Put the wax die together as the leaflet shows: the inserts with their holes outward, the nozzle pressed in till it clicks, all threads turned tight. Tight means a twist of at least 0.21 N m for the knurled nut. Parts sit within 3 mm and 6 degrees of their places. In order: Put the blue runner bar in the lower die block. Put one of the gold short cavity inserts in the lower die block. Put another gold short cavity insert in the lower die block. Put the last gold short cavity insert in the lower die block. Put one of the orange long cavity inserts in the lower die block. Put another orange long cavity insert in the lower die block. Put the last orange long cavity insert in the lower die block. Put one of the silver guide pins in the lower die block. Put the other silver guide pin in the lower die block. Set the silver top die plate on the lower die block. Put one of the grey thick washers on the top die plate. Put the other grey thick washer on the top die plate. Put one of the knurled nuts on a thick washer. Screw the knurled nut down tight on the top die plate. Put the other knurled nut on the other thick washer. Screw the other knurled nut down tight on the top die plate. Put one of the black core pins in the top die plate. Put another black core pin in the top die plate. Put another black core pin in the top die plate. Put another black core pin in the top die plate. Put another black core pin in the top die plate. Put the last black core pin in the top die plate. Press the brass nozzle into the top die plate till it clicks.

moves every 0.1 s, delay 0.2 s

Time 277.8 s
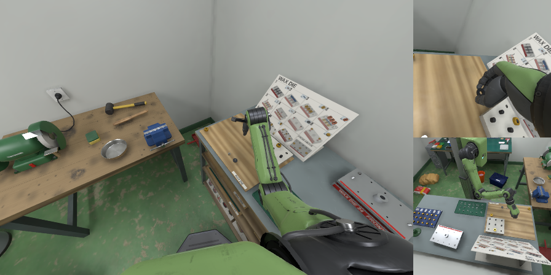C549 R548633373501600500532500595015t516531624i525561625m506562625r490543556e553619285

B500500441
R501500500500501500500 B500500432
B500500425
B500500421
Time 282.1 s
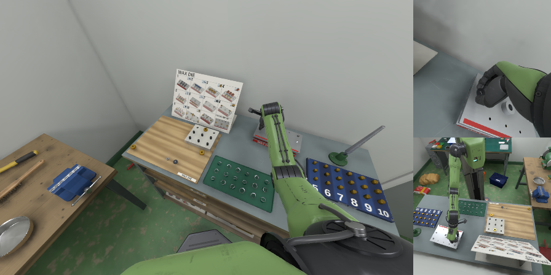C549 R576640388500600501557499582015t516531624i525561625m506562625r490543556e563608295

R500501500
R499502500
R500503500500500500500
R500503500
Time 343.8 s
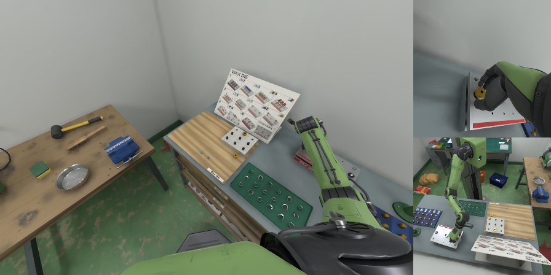C549 R628640353515599494595487529034t515522624i523571625m507571625r490540566e592603274

Rt501509498i500496499m500496498r500500499
Rt502518493i499492496m499492495r500500497
Rt504531487i498485494m499486492
R500499500500501500500t504532486i497484494m499485493r500500497
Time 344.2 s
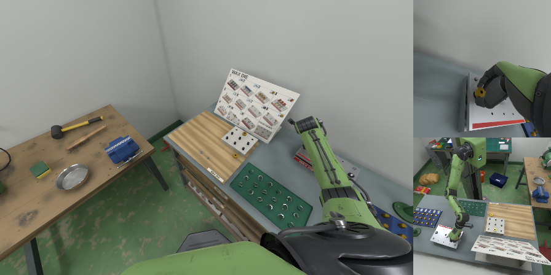C549 R628640353515599494595487529021t515529624i524566625m506565625r490540565e592603274

R500499500501505502500t504532486i497482494m499483493r500500497
R501499500502509503500
R501499500502512504500r500500497
R501499499502513504500t507533486r500501497
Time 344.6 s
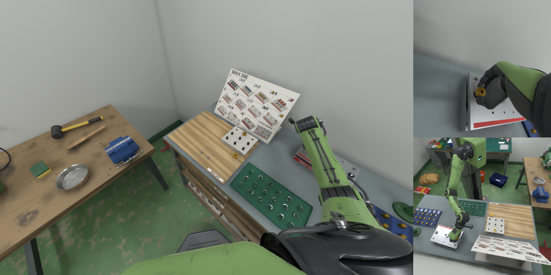C549 R628640353513599494597489523019t513530623i523564625m505564624r490540561e592602275

R501499499502513504500
R500499498503512503500
R500499498503512503500t510534485r500501498
R500499498502512503500
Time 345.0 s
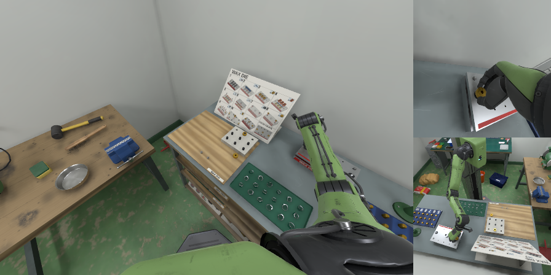C549 R628640353507600496600494506018t510530623i524563624m505564624r490541558e590601279

R500499498502512503500
R500499498502512503500t512534485r500501499
R500499498502511503500
R500499498501511503500
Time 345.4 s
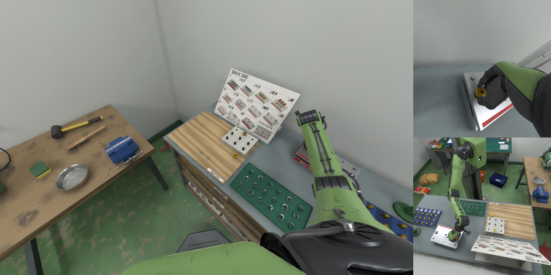C549 R628640352502600499599497490018t509530623i524563624m506564624r490542556e589600282

R500499498501511503500t514534484
R500499498501511502500
R500499498502511502500
R500499499502511502500t515535484
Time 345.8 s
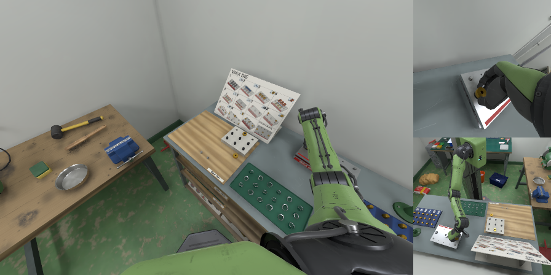C549 R628640352499600501597501476018t509530623i524562624m506564624r490543556e588599285

R500499499501510502500
R499499499501509502500
R499499499501510502500t517535483
R500499499501511502500
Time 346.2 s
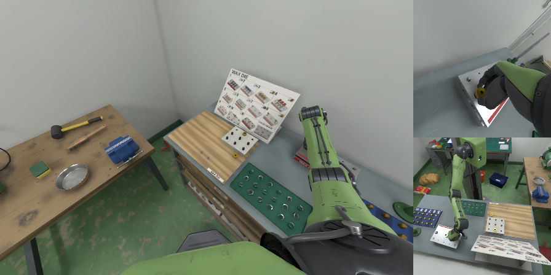C549 R628640352497600503593504464018t509530623i524562624m506564624r490543556e587597287

R500499499502511502500
R500498500502511502500t517535483i496483494m500488495
R501498500501511502500
R501498500501511502500
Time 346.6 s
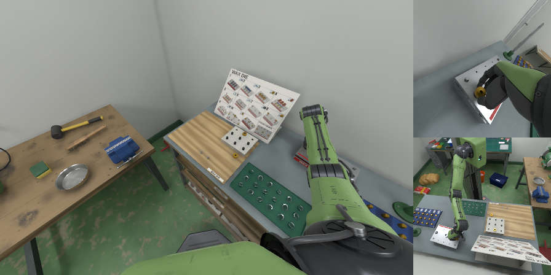C549 R628640352496600506587506452018t510530623i525563625m505562624r490543556e586596290

R500499499501511502500
R500499499501510501500
R500500498501507501500t510534484m501485494
hold
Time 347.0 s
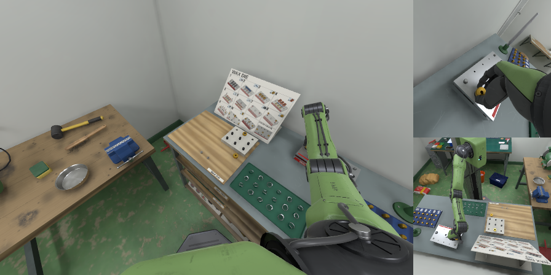C549 R628640352495599509580509441018t516530623i524563625m505564625r490543556e585593293

hold
R500499499500500500500
hold
hold
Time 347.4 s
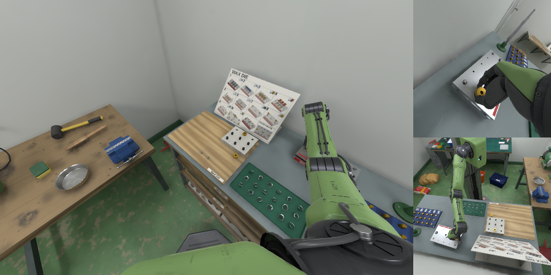C549 R628640352495599509579509439018t516530624i525563625m506564625r490543556e585593293

hold
Rt508530487i497485494m500487494
Rt504513496i498494498m500494498
Rt500499500i500501500m500501500
Rt500498500i499502500m500502500
Rt501498500i500504500m500503500
Rt501498499i500504500m500504500
Rt500494500i500507500m500506500r500499504
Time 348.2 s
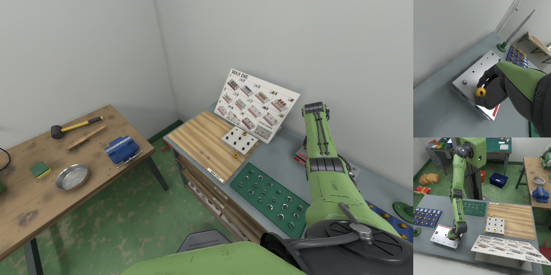C549 R629640352495599509579509439024t516526624i525565625m506565625r490543556e585593294

Ri499505500r500498506
Rt499497501r500497507
Rm501501501r500499505
Rr500499504
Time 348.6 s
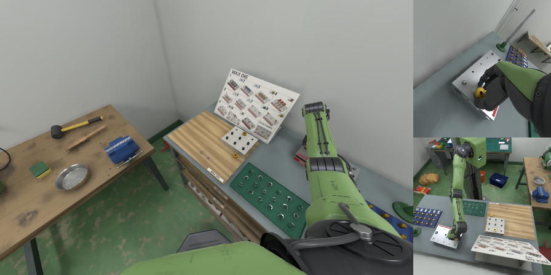C549 R629640352495599509579509439035t516521624i524571625m506571625r490541560e585593294

Rr500500503
hold
hold
R500500500499496500500
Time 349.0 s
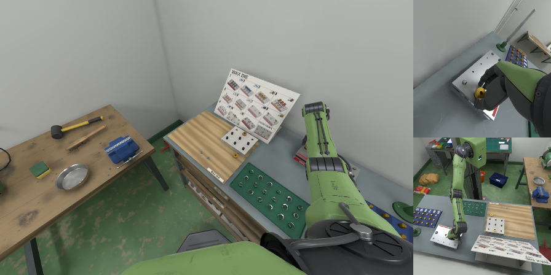C549 R629640352495599509579510439035t515521625i524572625m507572626r490540566e585593294

R500500500499492499500
R500500500498488498500
R499500500498487498500
R499500500498485498500
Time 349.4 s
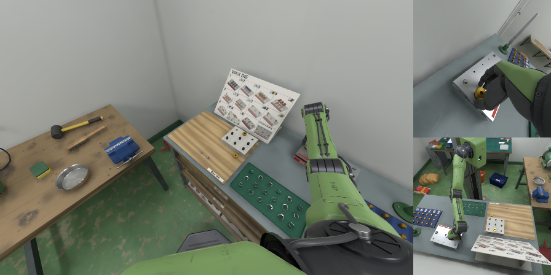C549 R629640352495600507584508447035t515521625i524572625m507572626r490540566e585595292

R499500500497484498500
R500500500497483497500
R500500501497483497500
R499500501497483497500
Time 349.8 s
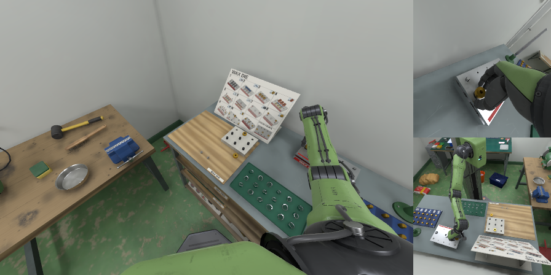C549 R628640352497600503594503467035t515521625i524572625m507572626r490540566e587598287

R498500501497483496500
R498500500497483496500
R499500500497483496500
R499500501497483496500
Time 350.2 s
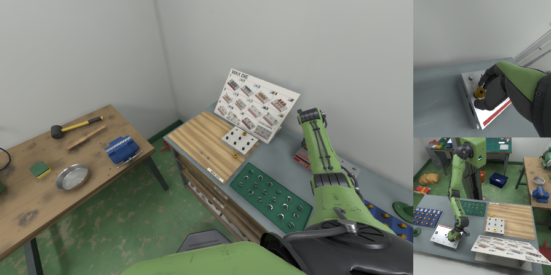C549 R628640352502600498600497491035t515521625i524572625m507572626r490540566e589600282

R499500501497483495500
R499500501498488497500
hold
R499500500500499500500
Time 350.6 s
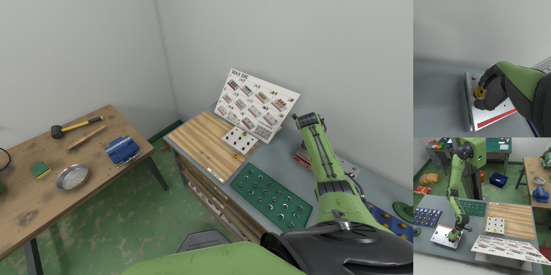C549 R628640352509599495599491513035t515521625i524572625m507572626r490540566e591602277

hold
hold
Rt500503500i500499501m500497500
Rt500511500i500491501m500489500
Rt500511500i500489501m500494500
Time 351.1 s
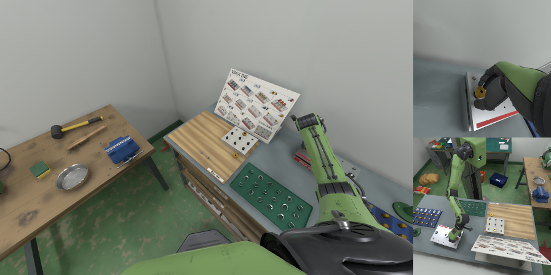C549 R628640352510599495599491514035t515522625i524572625m507571626r490540566e591602277

Rt500505500i500493500m500494500
Rt500503499i499496499m500496499
Rt502518494i498490496m499489496r500500498
Rt503531487i497483493m499484492r500500497
Rt504537483i497480492m499482490
Rm499482491r500500497
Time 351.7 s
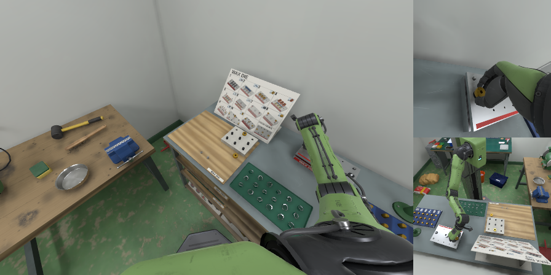C549 R628640352509599495599491513020t515529624i524565626m506564626r490540565e591602277

R500499500501505501500i497479493r500500497
R501499500502510503500
R501499500502513504500r500500497
R501499500503513503500t506533485i496481493m500484492
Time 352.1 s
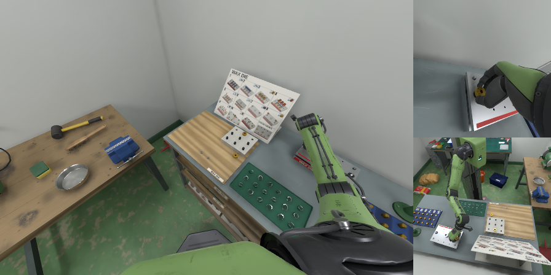C549 R628640352508600496599493509018t514531624i525565626m506563625r490540561e590601279

R500499499503512503500t507530487i496484494m500485493r500501497
R500499499502511503500t508527489i497486495m499486494
R500499499501510503500t508526491i498487496m498487495r500501498
R500499499502510502500t509525491r500501498
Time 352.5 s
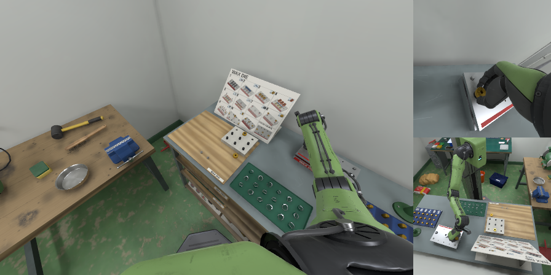C549 R628640352503600498600497491018t511530624i524563625m507563625r490541558e589600282

R500499499502510502500r500501499
R500499499502510502500t511525491i497489496m500488495r500501499
R500499499501510503500
R500499499501511502500t512524491r500501500
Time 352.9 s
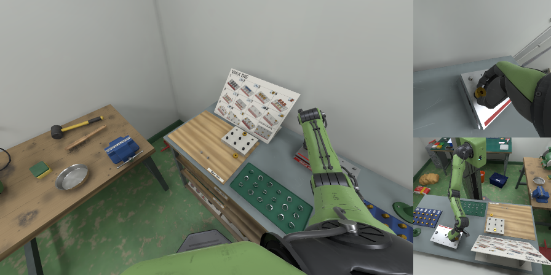C549 R628640352500600501598500478018t510530624i525562625m505563625r490542556e588599285

R499499500502510502500t513525491i497489496
R499499500502509502500t514526490i497488496
R499499500501509502500t515528490m499487495
R500499500501510502500t516528489
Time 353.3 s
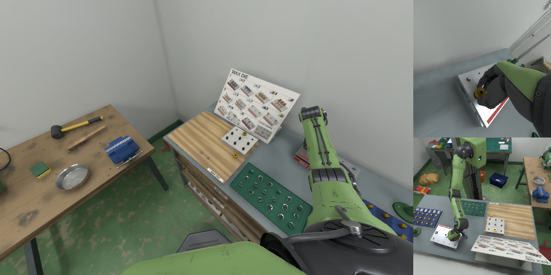C549 R628640352497600503594503466018t509530624i524562625m506563625r490543556e587597288

R500499500502511502500i497487496
R500498500502511502500t517528489
R500498501502511502500
R501498501502511502500t518526490m500491496
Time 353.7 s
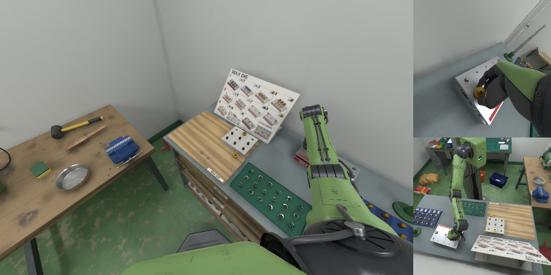C549 R628640352496600505588506454017t509530624i525563625m505561625r490543556e586596291

R501498501502511501500t518524491i496487495m500492497
R500498501502510501500t518523492m500493497
R500498501501508501500t518522492
Rt518523492
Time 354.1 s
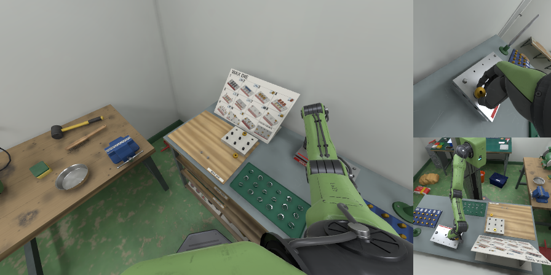C549 R628640352495600508581508442017t508530623i525563625m505561625r490543556e585594293

Rt519525491i497485495
Rt519528488i498483494m500494497
Rm500494498
Rt518528489
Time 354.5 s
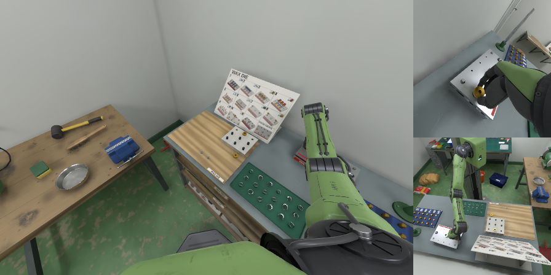C549 R628641352495600508578509438015t510531624i524564625m505558623r490543556e585593294

R500501501500500500500i497482494m500495499
hold
hold
Ri496481493m500497499
R501501501500500500500
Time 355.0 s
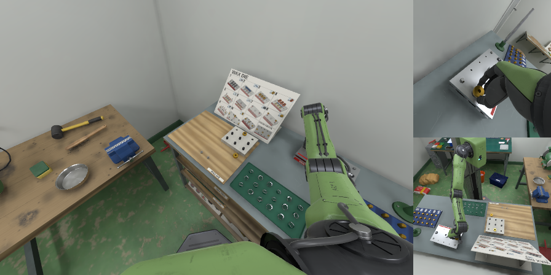C549 R628641351495600507578509438014t512532624i524565626m505556624r490543556e585594294

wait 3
Rm501499499
Rt509515495i499489496
Rt501501500i500499500m499500500
Rt500499500i500501500m499501500
Rt500497500i499502500m499503500
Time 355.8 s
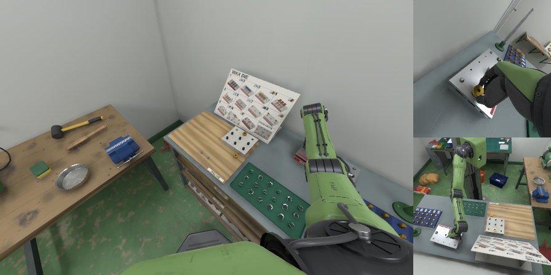C549 R627641351495600507578508438014t513532624i523565626m506556623r490543556e585594293

Rt501497500i499503500m500504501
Rt502493500i500507500m500511501r500499502
Rt503491500i501507500m501515501r500499505
Rt503493500i501502500m501512501r500497507
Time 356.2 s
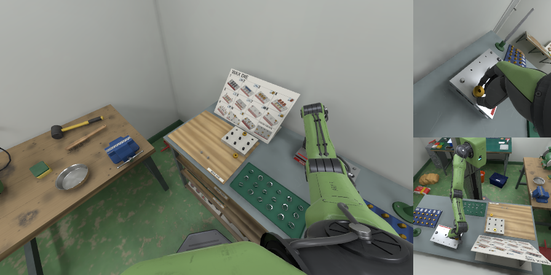C549 R628641351495600507578509438021t512528624i523568626m505559624r490543556e585594293

Rt502497501m501506501r500498506
Rr500499505
Rt500501500
Rr500500502
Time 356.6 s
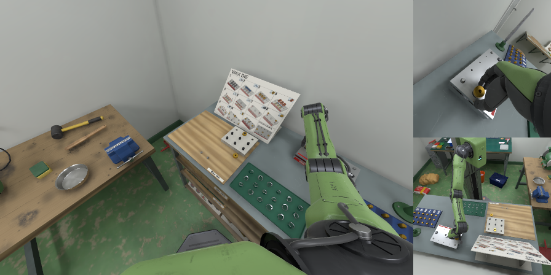C549 R628641351495600507578509438037t515520624i524572626m506572625r490540563e585594293

hold
hold
R501498503500495500500
R503496505500490499500
R503496504500487498500
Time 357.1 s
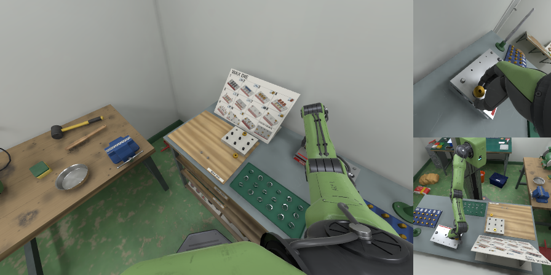C549 R628641351495600507578509439036t515521624i524572626m506572625r490540566e585594293

R501498502499486498500
R499499501498485498500
R499500500497483498500
R499500500497483497500
